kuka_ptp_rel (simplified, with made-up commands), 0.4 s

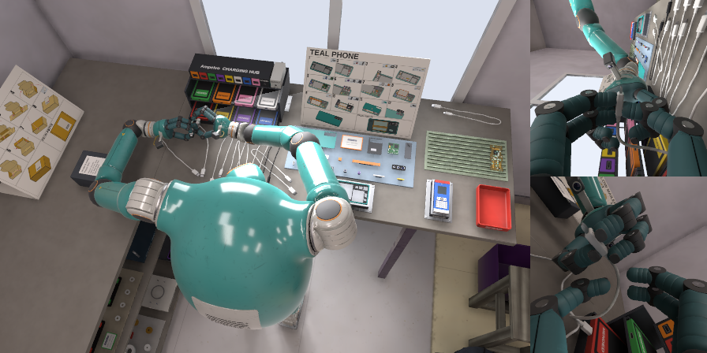R joints 83 -3 -109 45 67 44 52, 441 326 126, 6 100 8, 45 -9 89, 17, tips 0 -18 130, 12 17 131, -12 17 131. L joints 14 55 -9 76 -33 84 82, 398 305 133, 14 -99 0, -1 0 -100, 1, tips 0 10 128, 12 -8 130, -12 -7 130. Torso joints 486. Base. Camera -354 -241 1348, 44 18 -88, 21 -97 -9

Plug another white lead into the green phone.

R: PTP_REL {A1 0.06, A2 -1.64, A3 -0.67, A4 -2.95, A5 -1.00, A6 0.77, A7 2.12}
R: GRIP(18.0)
L: PTP_REL {A1 0.02, A2 -0.01, A3 0.00, A4 -0.12, A5 0.02, A6 0.09, A7 -0.04}
L: GRIP(0.0)
